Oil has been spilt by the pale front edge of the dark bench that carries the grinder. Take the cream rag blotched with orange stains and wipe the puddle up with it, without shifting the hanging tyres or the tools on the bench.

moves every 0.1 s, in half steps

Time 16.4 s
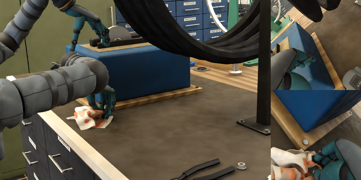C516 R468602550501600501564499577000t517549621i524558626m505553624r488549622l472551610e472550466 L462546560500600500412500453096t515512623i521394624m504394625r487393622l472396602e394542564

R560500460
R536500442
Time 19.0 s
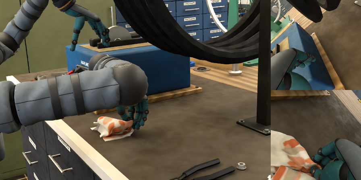C516 R491598514501600501564498577000t517549621i524558626m505553624r488549622l472551610e493546428 L462546559500600500412500453096t515512623i521394624m504394625r487393622l472396602e393542564

R572492437
R574496436
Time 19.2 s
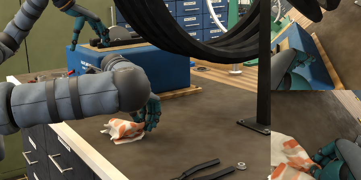C516 R499597507501600501564498577000t517549621i524558626m505553624r488549622l472551610e494546420 L462546559500600500412500453096t515512623i521394624m504394625r487393622l472396602e393542564

R574500436
R574506436
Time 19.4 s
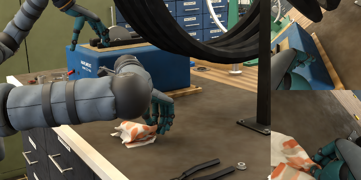C516 R510597498501600501564498577000t517549621i524558626m505553624r488549622l472551610e494547412 L462546559500600500412500453096t515512623i521394624m504394625r487393622l472396602e393542564

R573510438
R563510446
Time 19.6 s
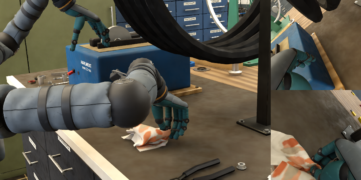C516 R516598493501600501564498577000t517549621i524558626m505553624r488549622l472551610e493548406 L462546559500600500412500453096t515512623i521394624m504394625r487393622l472396602e393542564

R553508454
R540508464
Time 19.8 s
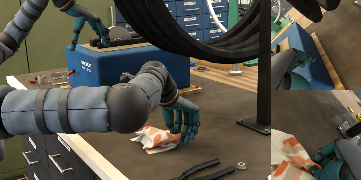C516 R523599487501600501564498577000t517549621i524558626m505553624r488549622l472551610e493549402 L462546559500600500412500453096t515512623i521394624m504394625r487393622l472396602e393543564

R527506475
R512502487
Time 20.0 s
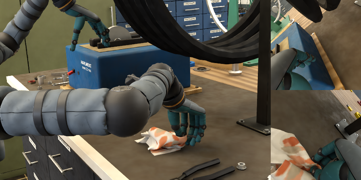C516 R526600485501600501564498577000t517549621i524558626m505553624r488549622l472551610e492550400 L462546559500600500412500453096t515512623i521394624m504394625r487393622l472396602e393543564

hold
hold
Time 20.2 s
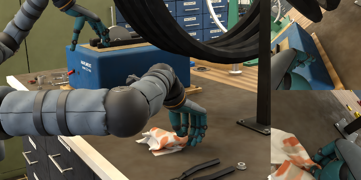C516 R526600485501600501564498577000t517549621i524558626m505553624r488549622l472551610e492550400 L462546559500600500412500453096t515512623i521394624m504394625r487393622l472396602e393542564

hold
hold
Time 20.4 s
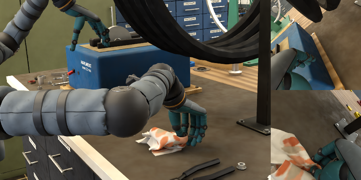C516 R526600485501600501564498577000t517549621i524558626m505553624r488549622l472551610e492550400 L462546559500600500412500453096t515512623i521394624m504394625r487393622l472396602e393542564

hold
hold
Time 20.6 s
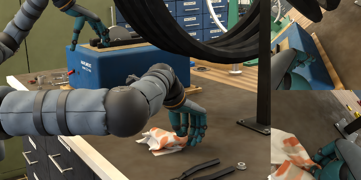C516 R526600485501600501564498577000t517549621i524558626m505553624r488549622l472551610e492550400 L462546559500600500412500453096t515512623i521394624m504394625r487393622l472396602e393542564

R498498501
hold
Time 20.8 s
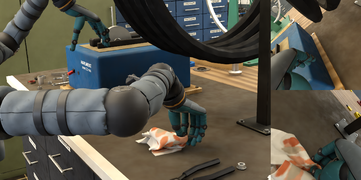C516 R526600485501600501564498577000t517549621i524558626m505553624r488549622l472551610e492550400 L462546559500600500412500453096t515512623i521394624m504394625r487393622l472396602e393542564

hold
hold
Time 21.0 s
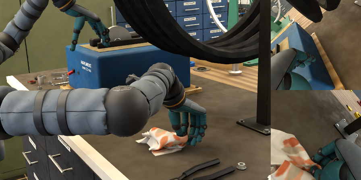C516 R526600485501600501564498577000t517549621i524558626m505553624r488549622l472551610e492550400 L462546559500600500412500453096t515512623i521394624m504394625r487393622l472396602e393542564

Rt503523486i495480491m500493496r499503500l499503500
R497498497t500499499i497497498m499509501r499512501l497512502
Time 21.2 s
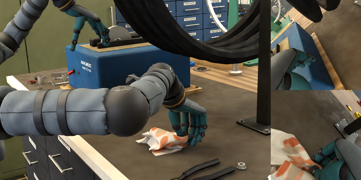C516 R526600485501600501564498577000t516549620i520559626m504553624r487550622l472552610e492550400 L462546559500600500412500453096t515512623i521394624m504394625r487393622l472396602e393542564

R497496497t499469504i499519500m499521501r499530501l499525502
R499492498t499459504i502520499m500527501r500530500l501530500
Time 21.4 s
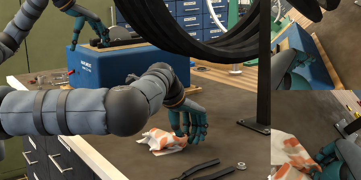C516 R526599485501600501564498577014t516536623i521566626m504566625r486568623l470568612e492550400 L462546559500600500412500453096t515512623i521394624m504394625r487393622l472396602e393542564

R499488498t499459503i501526500m500522501r501521499l503523498
R497482499t500479500i500515499m500515500r501511498l502514497
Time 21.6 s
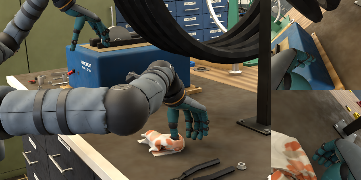C516 R526598485501600501564498577056t515510625i521582626m504580626r487581622l472584610e492549400 L462546559500600500412500453096t515512623i521394624m504394625r487393622l472396602e393542564

R497472497t500494500i500507500r501506499
R497462493
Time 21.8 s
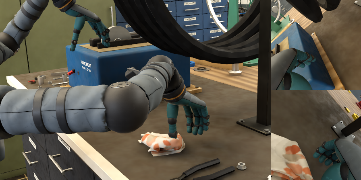C516 R526594485501600501564498577063t515507624i521586625m504585625r488585621l473587609e492548400 L462546559500600500412500453096t515512623i521394624m504394625r487393622l472396602e393542564

R497452482r500502500
R496442474
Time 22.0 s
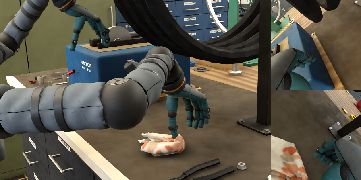C516 R526589483502600501564498577063t515508625i521586626m504586625r488586622l473588609e492546399 L462546559500600500412500453096t515512623i521394624m504394625r487393622l472396602e393542564

R493436460i500499500
R493436447
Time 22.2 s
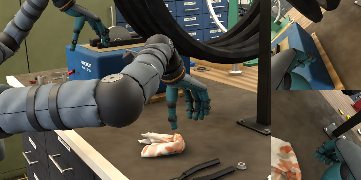C516 R525582478502600501564498577063t515508625i521586626m504586625r487586622l473588609e491544395 L462546559500600500412500453096t515512623i521394624m504394625r487393622l472396602e393542564

R492440445
R494448449
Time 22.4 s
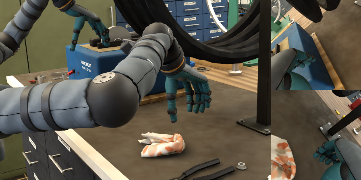C516 R525575472502600502564498577062t515508625i521585626m504586625r487586622l473588609e489542391 L462546559500600500412500453096t515512623i521394624m504394625r487393622l472396602e393542564

R494460462
R496472472
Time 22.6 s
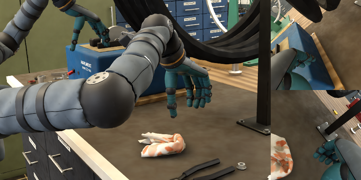C516 R524571468502600502564498577062t515508625i521585626m504586625r487586622l473588609e487541388 L462546559500600500412500453096t515512623i521394624m504394625r487393622l472396602e393542564

R496484484
R498494494
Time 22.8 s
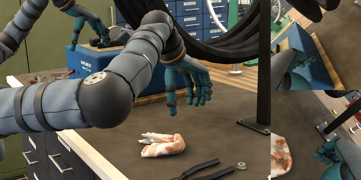C516 R524570467501600501564498577062t515508625i521585626m504586625r487586622l473588609e486541387 L462546559500600500412500453096t515512623i521394624m504394625r487393622l472396602e393542564

hold
hold
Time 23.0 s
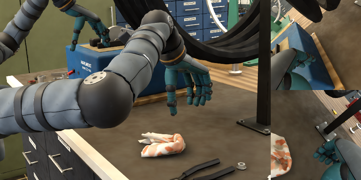C516 R524570467501600501564498577062t515508625i521585626m504586625r487586622l473588609e486541387 L462546559500600500412500453096t515512623i521394624m504394625r487393622l472396602e393542564

hold
hold
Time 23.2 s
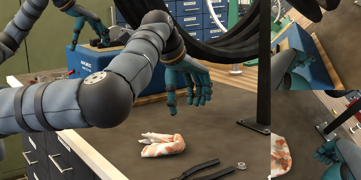C516 R524570467501600501564498577062t515508625i521585626m504586625r487586622l473588609e487541387 L462546559500600500412500453096t515512623i521394624m504394625r487393622l472396602e393542564

hold
hold
